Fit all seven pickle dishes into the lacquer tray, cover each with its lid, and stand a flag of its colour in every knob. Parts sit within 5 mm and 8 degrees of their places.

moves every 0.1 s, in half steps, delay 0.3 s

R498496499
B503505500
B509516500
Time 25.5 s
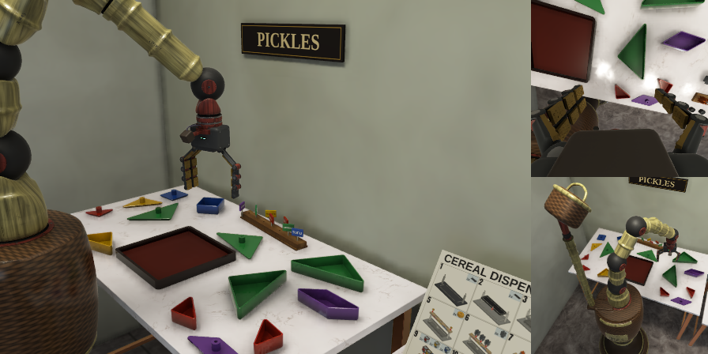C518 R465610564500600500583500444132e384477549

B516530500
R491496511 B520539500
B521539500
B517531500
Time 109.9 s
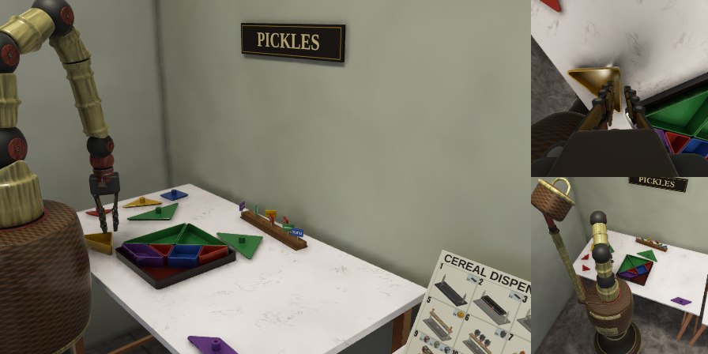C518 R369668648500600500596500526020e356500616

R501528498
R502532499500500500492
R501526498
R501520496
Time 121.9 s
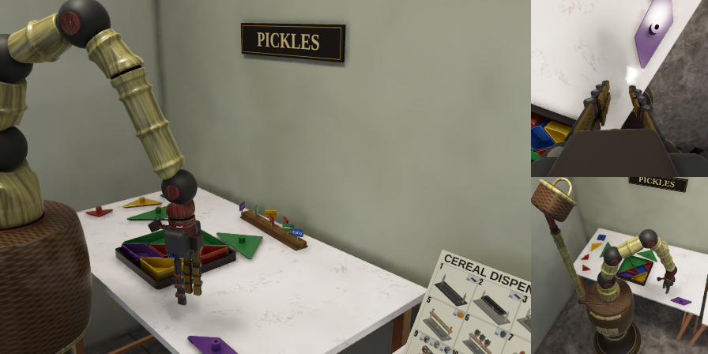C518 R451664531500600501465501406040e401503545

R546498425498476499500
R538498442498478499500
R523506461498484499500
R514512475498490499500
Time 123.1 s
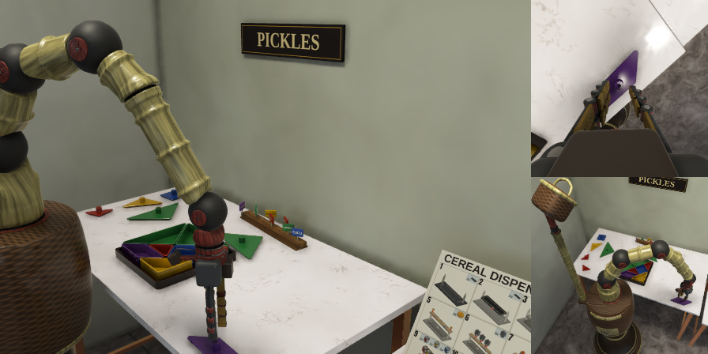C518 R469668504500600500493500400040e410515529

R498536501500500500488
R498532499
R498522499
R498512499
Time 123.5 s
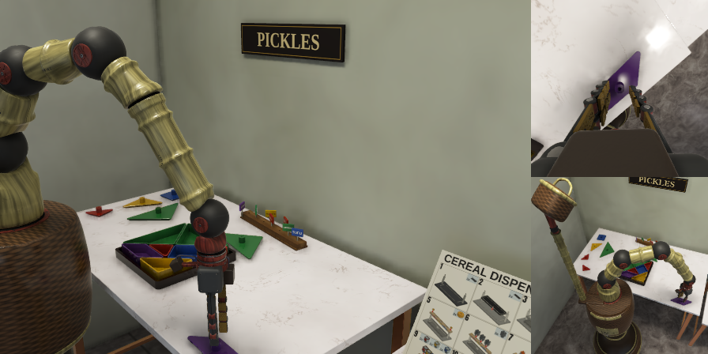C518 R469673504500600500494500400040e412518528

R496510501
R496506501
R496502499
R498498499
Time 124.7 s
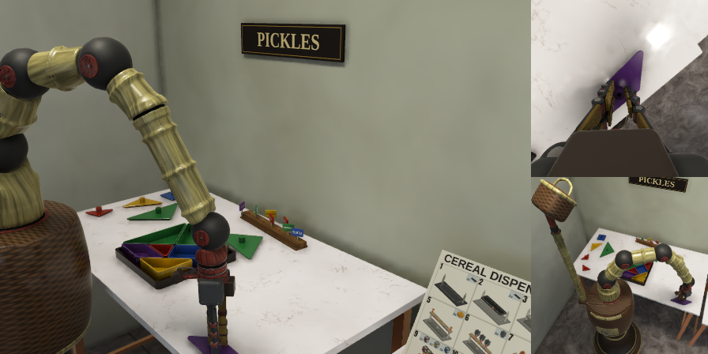C518 R469679504500600500493500400021e415524527

R493488506
R488478516
R477456537
R464436557
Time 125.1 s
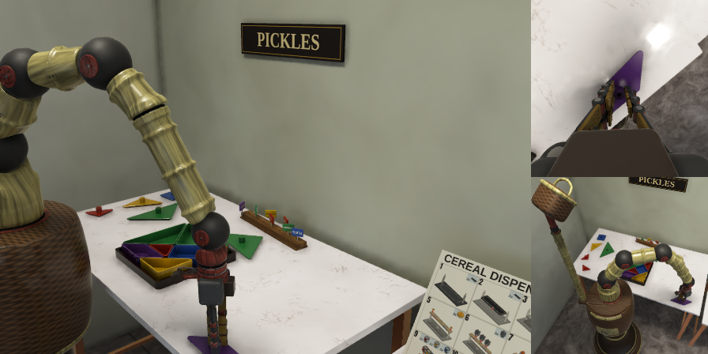C518 R469679504500600500493500400020e415524527

R456426574
R450430582
R447446589
R445462594
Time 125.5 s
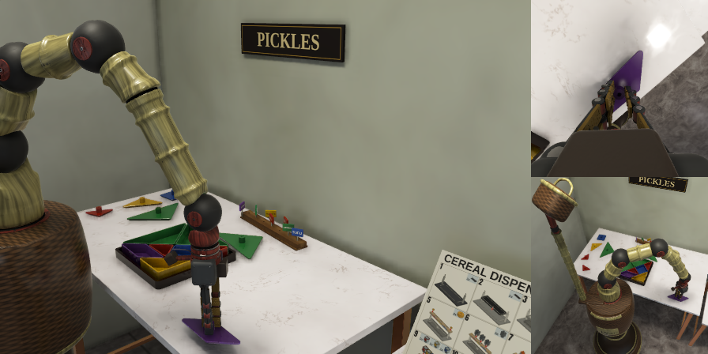C518 R464670513501600499493499400020e410515532

R442480599
R440490601
R436498602
R436498600502498499500
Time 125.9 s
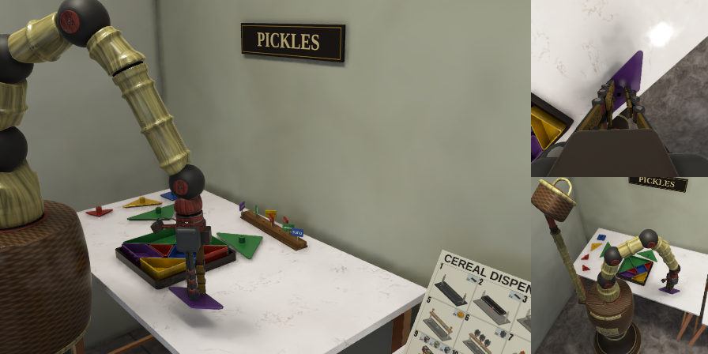C518 R453660533501600499493499400020e401503544

R435496598
R435496598
R436496600
R434498601
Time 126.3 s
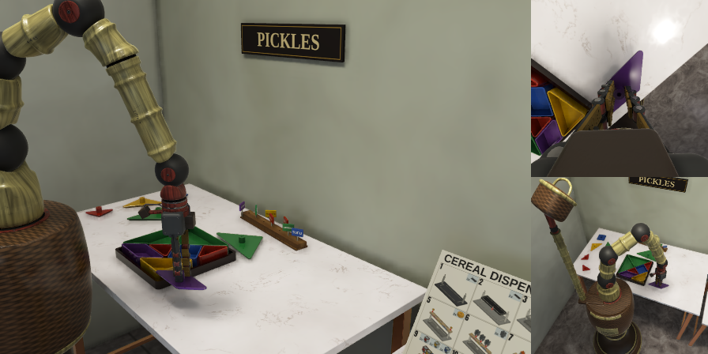C518 R441660554501600499494499400020e395498556

R433498599
R435498598
R433498597
R431496597504498501500
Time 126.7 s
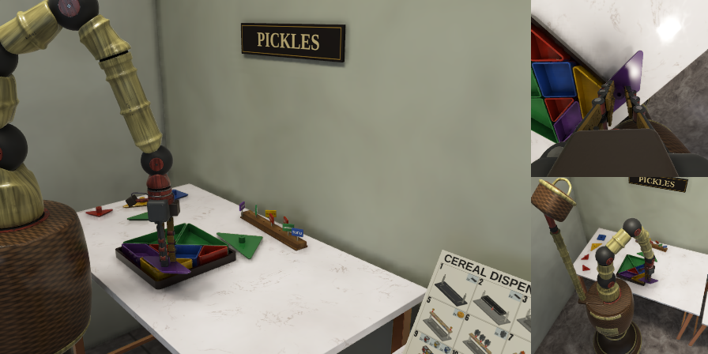C518 R428660575501600499494499400020e388494568

R432496595
R436498592
R445498581
R454500566
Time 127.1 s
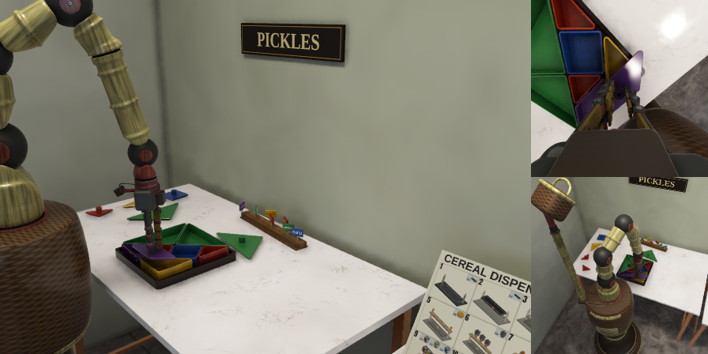C518 R413660598502600499495499400020e379492582

R467504546
R479512529
R489514513
R495514505
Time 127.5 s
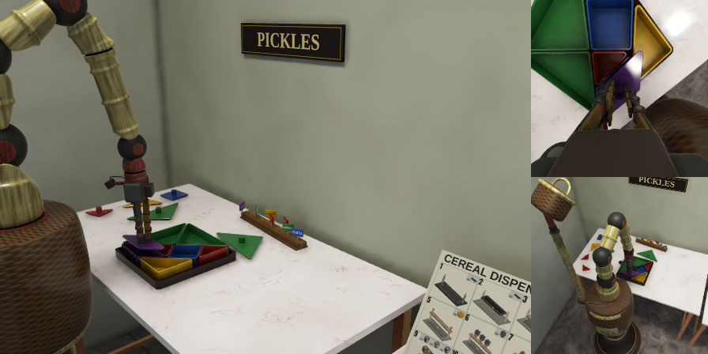C518 R404660611502600500495500400020e375492589

hold
R499502498
hold
hold
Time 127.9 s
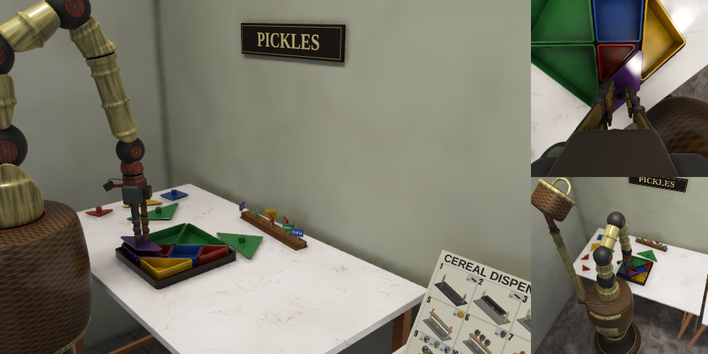C518 R402663614501600500495500400020e376495593

hold
hold
R499496498
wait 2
R499500498
R501504498
R501508498
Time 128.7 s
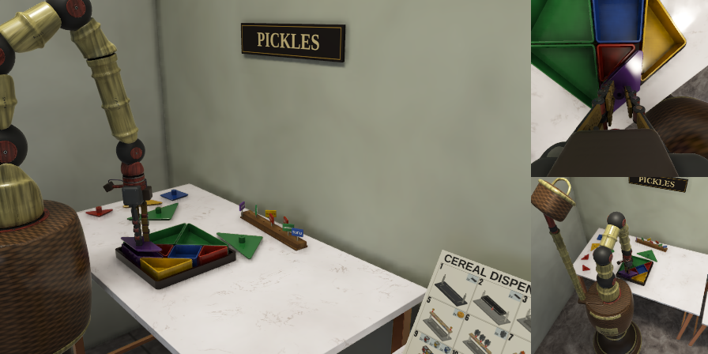C518 R402664614501600500495501400020e376495594

R499508498
R499508498
R500508500
R500508500
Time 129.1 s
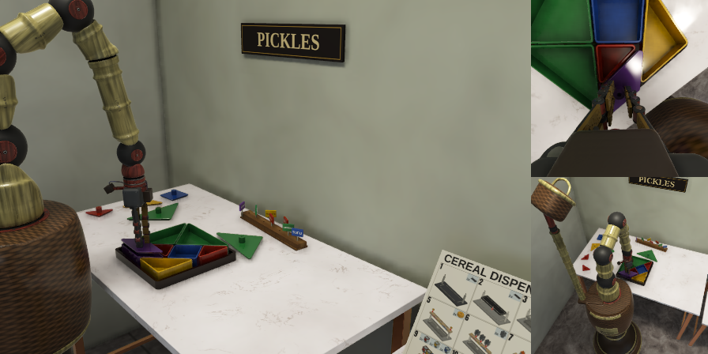C518 R402665614501600500495500400020e377496594

R499508498
R499506498
hold
R498500499500502500516
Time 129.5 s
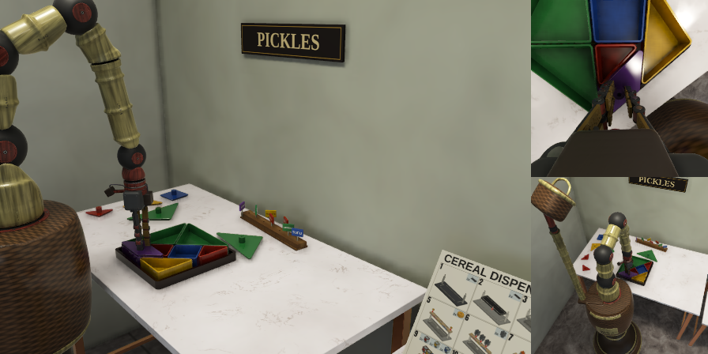C518 R403668614501600500495500400020e379499596

hold
R498498499500500500500
hold
hold
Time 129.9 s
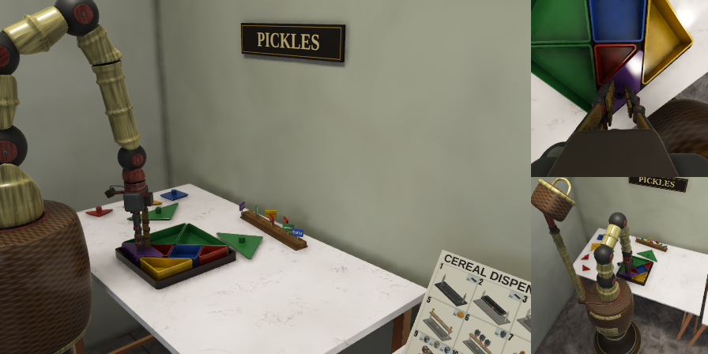C518 R403669614501600500494500400020e380499596

hold
R499500498
hold
hold
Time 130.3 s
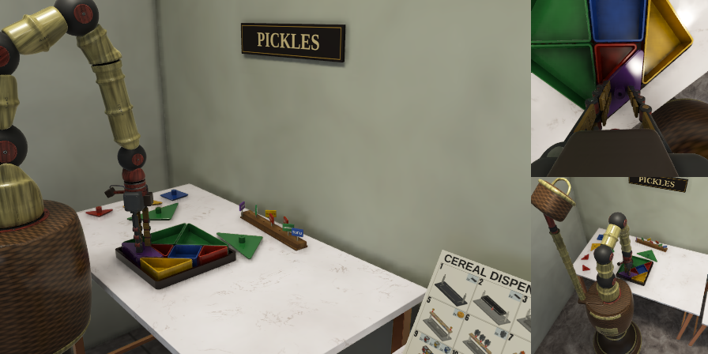C518 R402668614501600500494500400036e379499596

R499492498
R499480498
R499464498
R499456498500500500503
R498466501
R496484507
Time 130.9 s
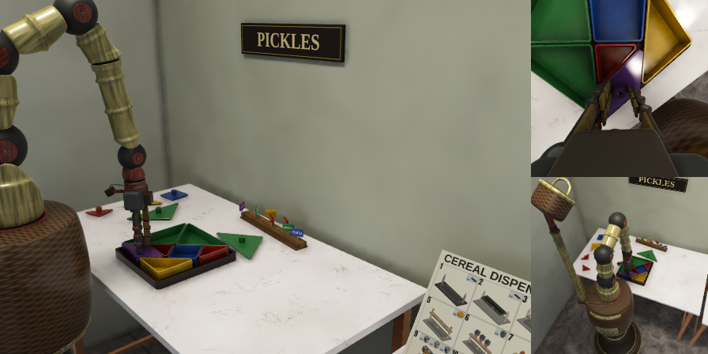C518 R402667614501600500494500400037e379498595

R493494529
R489496553500498500500
R480498580500496500500
R475498598500496500500
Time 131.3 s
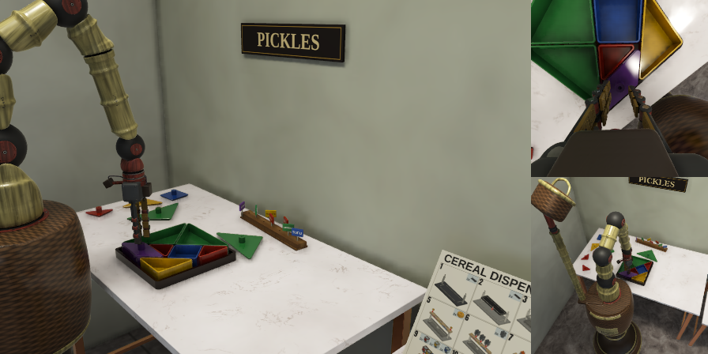C518 R402661614501600500494500400037e374493593

R473496607502494499500
R471496609502494501500
R472498611502492501500
R472498611502490501500
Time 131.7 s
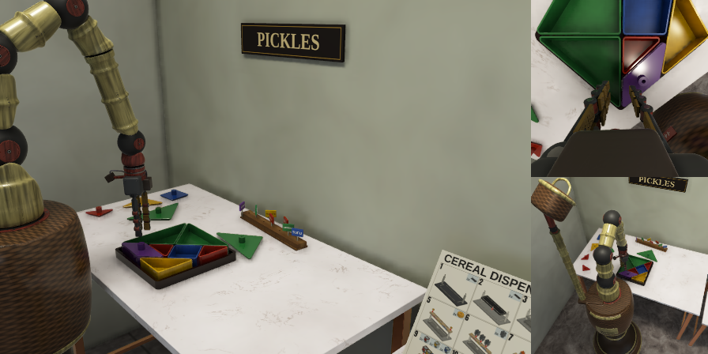C518 R399661630501600499496499400040e371495601

R473498609502490501500
R473496609502490501500
R473498609502490501500
R474496611502490501500
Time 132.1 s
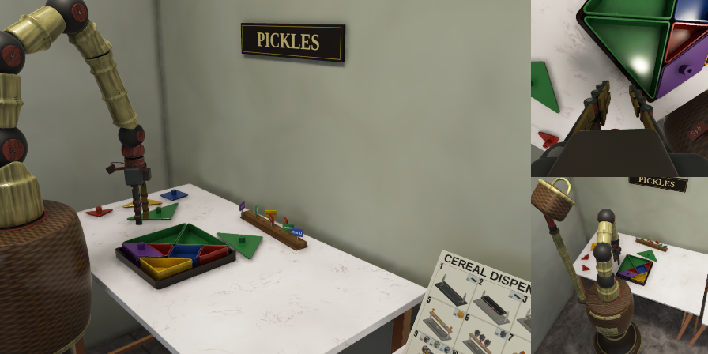C518 R394661654501600499502499400040e367499613

R475498608502490501500
R476496610502490501500
R475498608502490501500
R475496608502490501500
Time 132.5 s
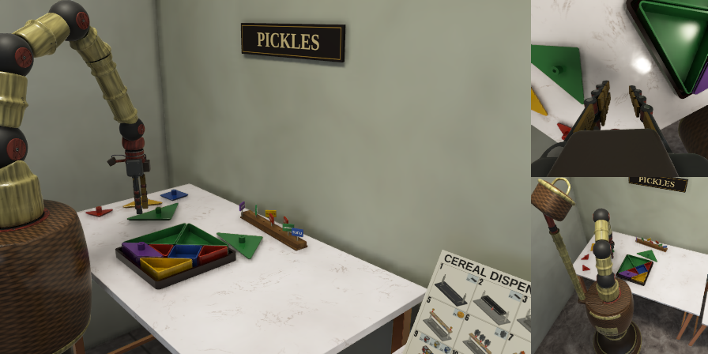C518 R388661677501600499509499400040e363504625

R475496606502490501500
R473496609502492501500
R473498609502492501500
R475498606502494499500
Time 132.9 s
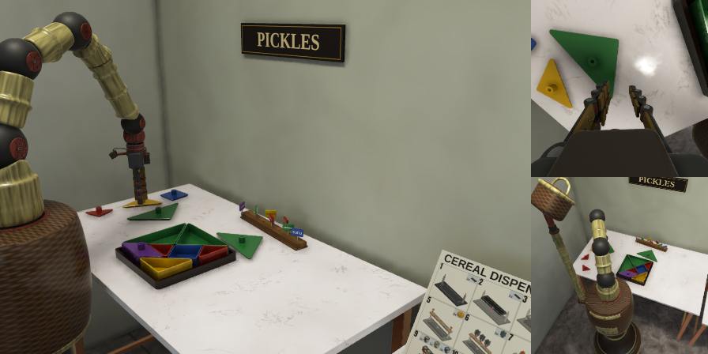C518 R383661701501600499517499401040e360512637

R476496602502494499500
R478498595
R482506577502496501500
R487516559
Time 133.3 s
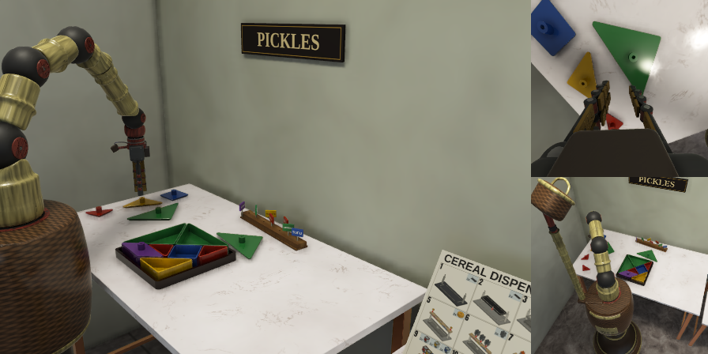C518 R377661727501600499522499403040e356525651

R491524538
R495528520
R498522507
R500510500
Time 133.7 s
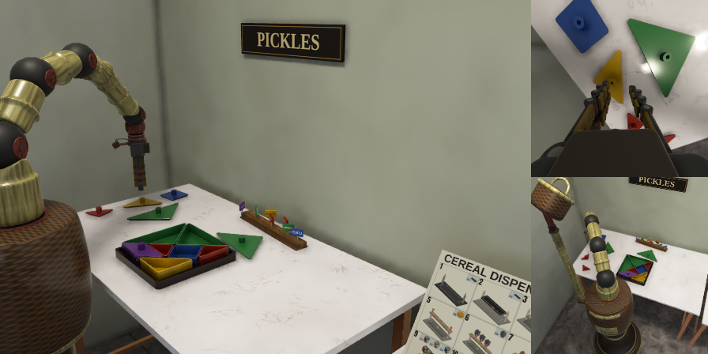C518 R374663744500600499525499403040e355537659

R501500498
R501498496502500499500
hold
hold
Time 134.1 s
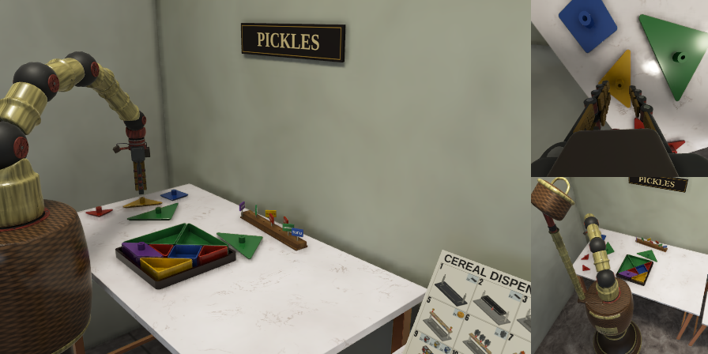C518 R373668746500600499525499403040e355540660

R501496498
hold
R503494497
hold
hold
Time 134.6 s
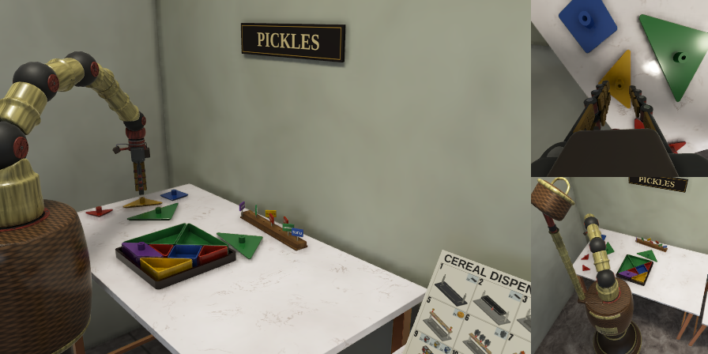C518 R373668746500600500525500403040e355540660

R501496496
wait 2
R499506496
R499516496500498500500
R498528494
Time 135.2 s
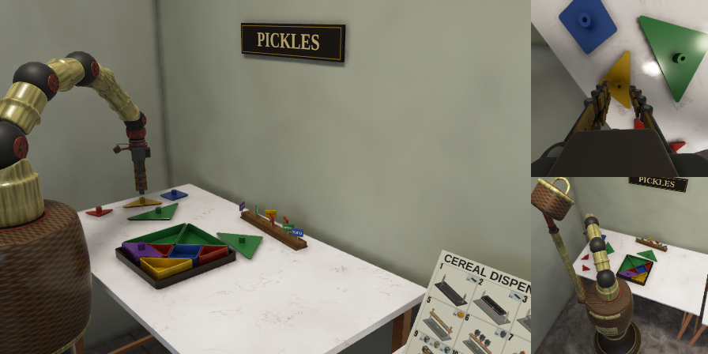C518 R374668746500600500525500403040e355540660

R499530498500500500488
R499526498
R499518496
R501512496
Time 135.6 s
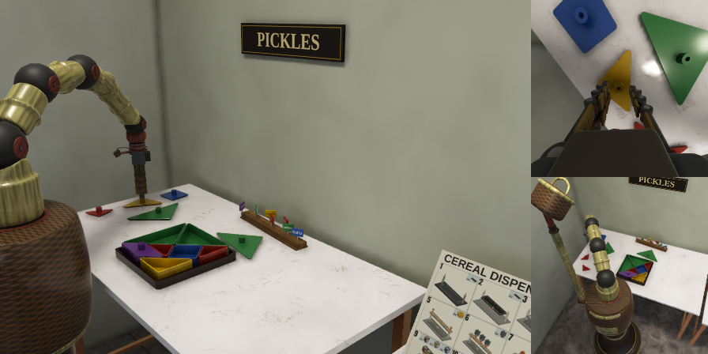C518 R373673745500600500526500403040e355542661

R501508496
R501504496
hold
R499496498502500499473
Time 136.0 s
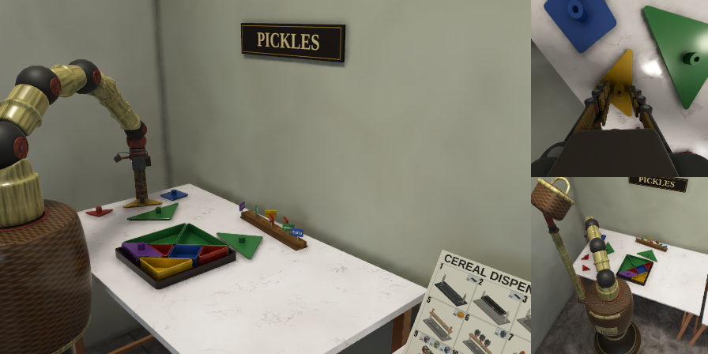C518 R373678746500600500525499403032e355546662

hold
hold
R501496496
hold
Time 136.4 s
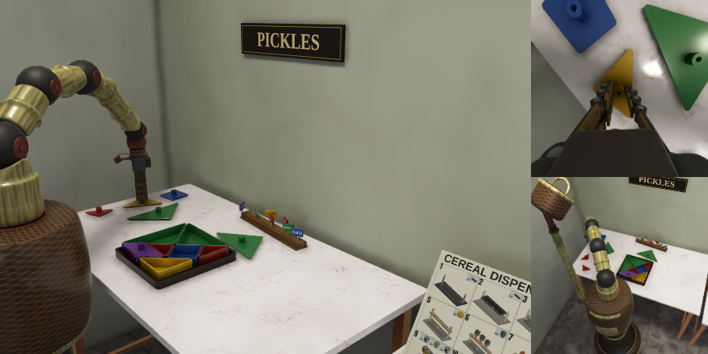C518 R373678746501600500525500403022e355547662

hold
hold
hold
R502488493500494500500
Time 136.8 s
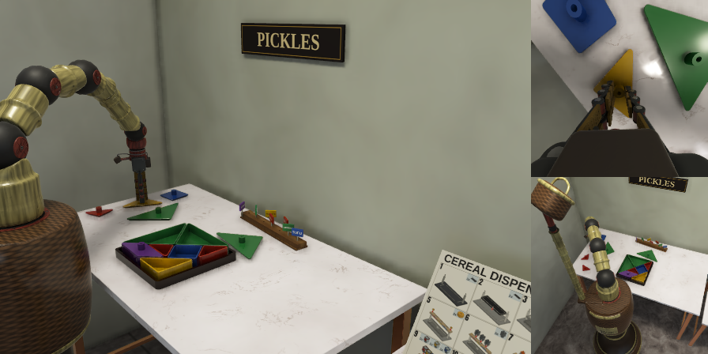C518 R373678746501600500525500403020e355546662

R503478489500486500500
R508452475500474500500
R513430457500466500500
R523416438500460500500
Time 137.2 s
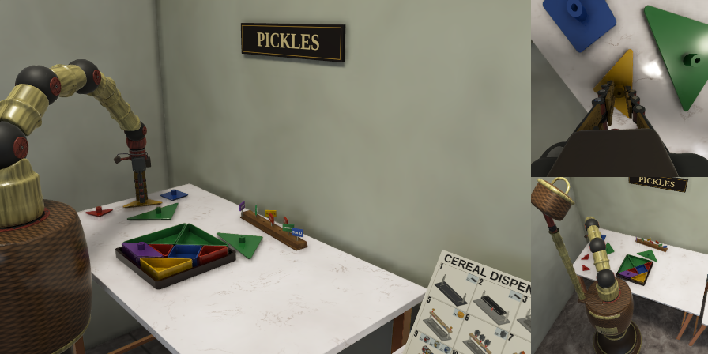C518 R373677745501600500528500404020e355546662

R527420422500460500500
R529442416498460501500
R530464413498460501500
R530482413498460501500
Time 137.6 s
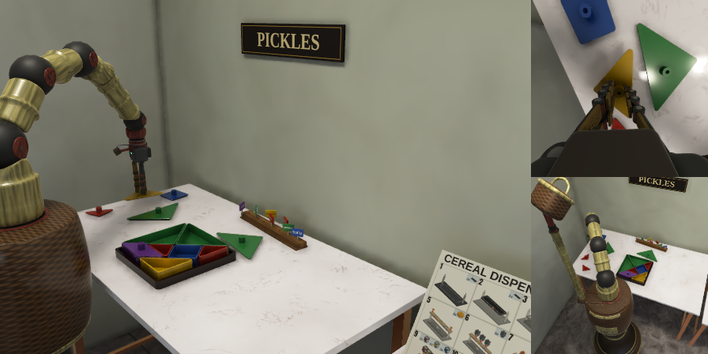C518 R377662733501600502554501416020e357527652

R530492411498460501500
R530496411498460499500
R530496411498460499500
R530494411500460500500
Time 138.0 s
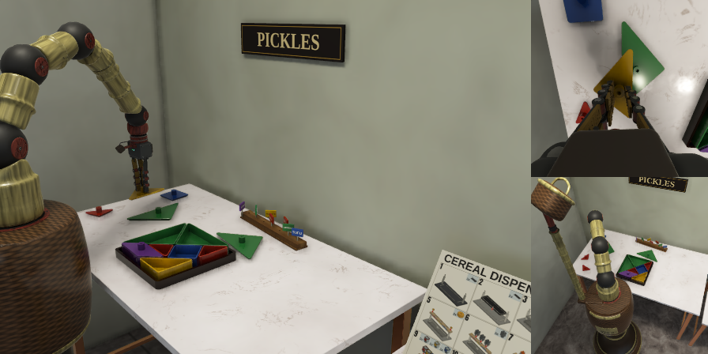C518 R383658717500600501574501433020e359518644

R530494411500460500500
R530496411498460499500
R530496411498460499500
R530496411500460500500
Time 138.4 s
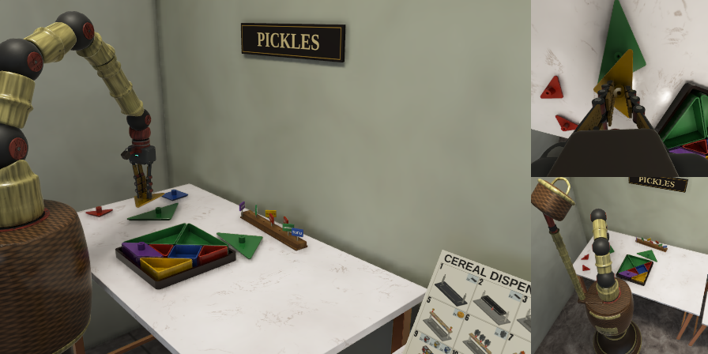C518 R389658699499600501590501457020e363510635

R530496411500460500500
R530496411498460501500
R530496413498460499500
R528496414499460498500
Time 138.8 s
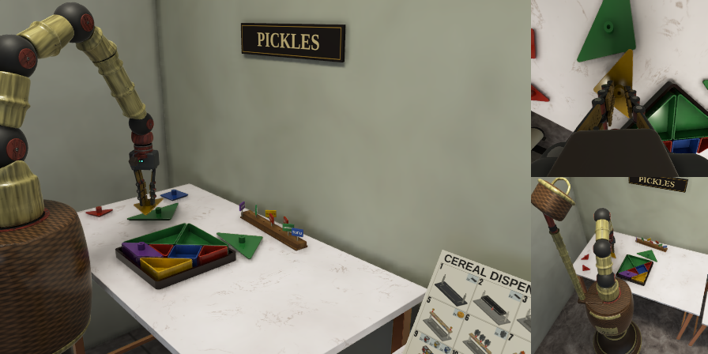C518 R395658681499600501599501485020e366505625

R528496414499460498500
R530496411498460501500
R530496411498460501500
R530496411500460500500
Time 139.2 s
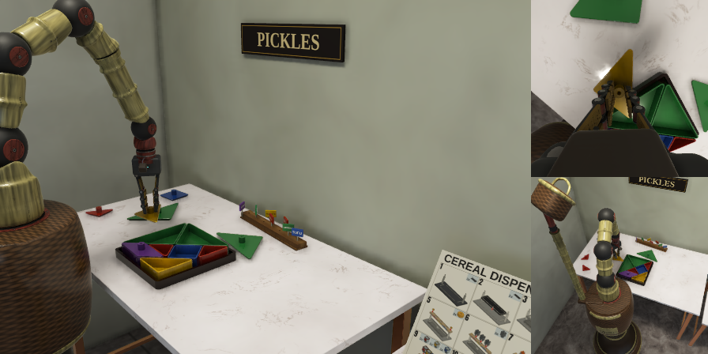C518 R401658663499600501599501515020e370500616

R530496411499460498500
R530496411499460498500
R530496413498460499500
R530498411498460499500
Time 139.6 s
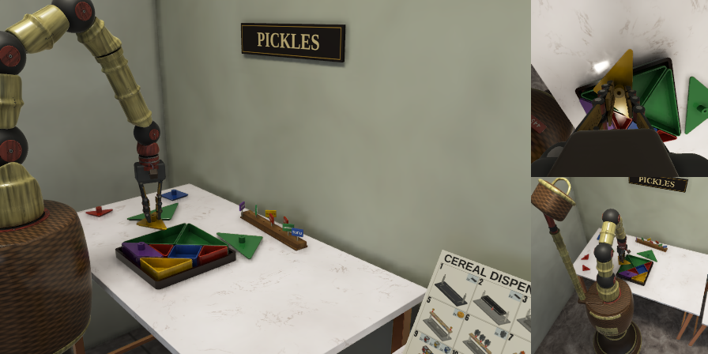C518 R407658644498600501590501543020e374497607

R530496413498460499500
R528496412498460499500
R528496414499460498500
R528498414500460500500
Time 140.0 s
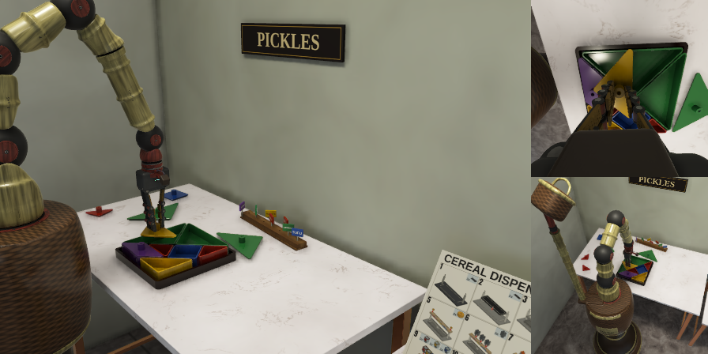C518 R413658626499600501574501567020e377495597

R528496418498460499500
R524496427498460499500
R521496438498460499500
R516500452498460499500
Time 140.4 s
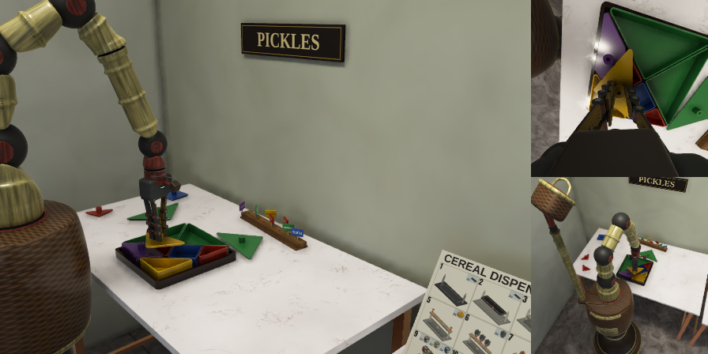C518 R419658608498600501551500586020e381494587

R511504464498462499500
R506512478498466501500
R503520487500474500500
R500518494499486498500
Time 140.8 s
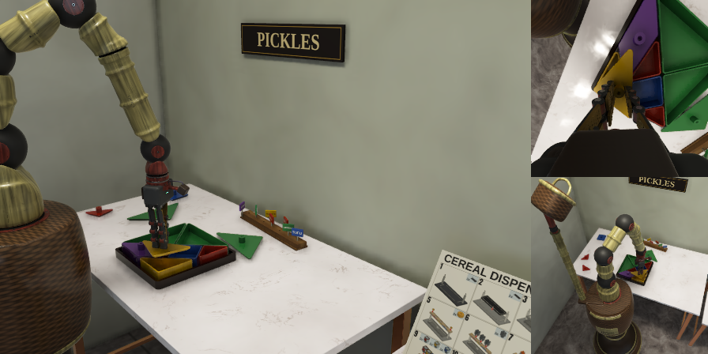C518 R423658596499600500524500597020e383494580

R497512497499494498500
hold
hold
hold
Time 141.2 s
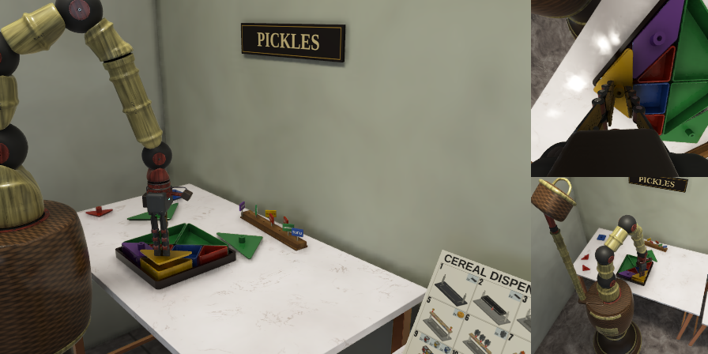C518 R424662593499600499509501600020e387496580

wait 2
R496498501
hold
R496496501
hold
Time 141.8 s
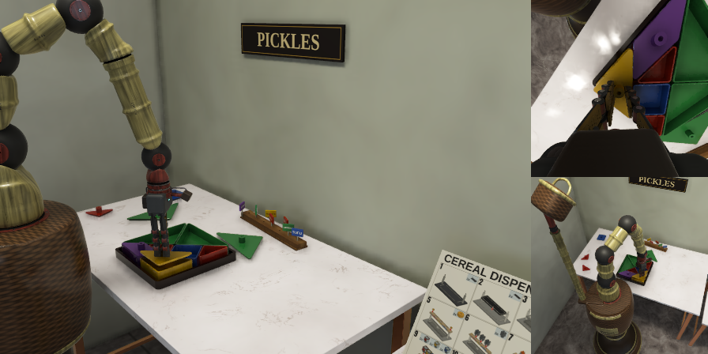C518 R424663593499600499508501600020e387497580

hold
hold
R496502499
R495506497
R495508497
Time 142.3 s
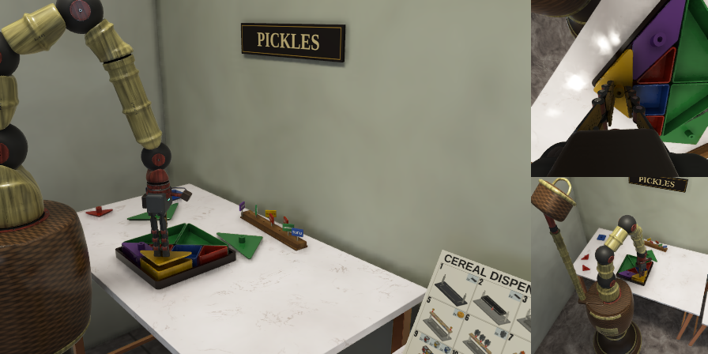C518 R423663593499600499508501600020e387497580

R496508499
R496508499
R498508501
R498508501
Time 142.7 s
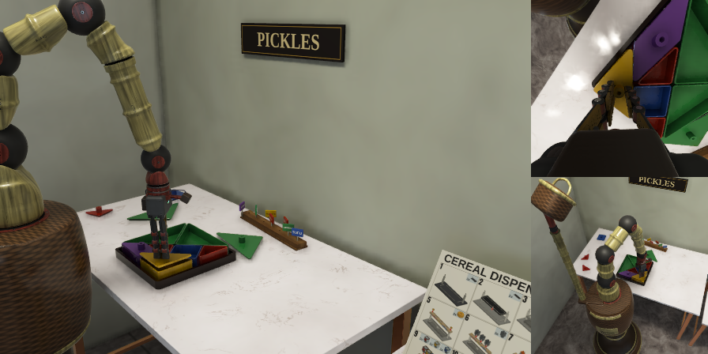C518 R423665593499600499508501600020e388498580

R498508501
R498504501
R498502499500500500516
R496502499
